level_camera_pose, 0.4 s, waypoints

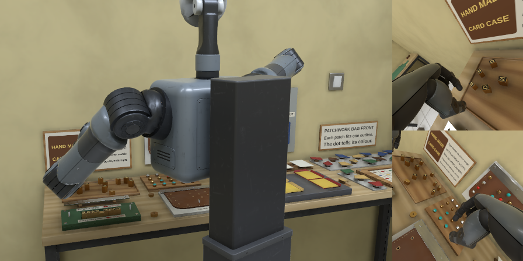R -65 423 1557, -1 100 1, -63 -1 78, 12, tips 16 26 123, 25 66 125, 6 44 75, -13 40 67. L -462 503 1468, -1 100 1, 97 1 -25, 12, tips 17 -26 123, 25 -67 125, 6 -44 75, -13 -40 66. Base. Camera 578, 0 21 98, 100 0 0
R484606639499600501437499578012t500500500i500500500m500500500r500500500 L384626617499600501597501475012t500500500i500500500m500500500r500500500 B500500500

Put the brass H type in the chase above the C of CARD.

R484606639499600501437499578013i500501500 L376628634498600501600502493012
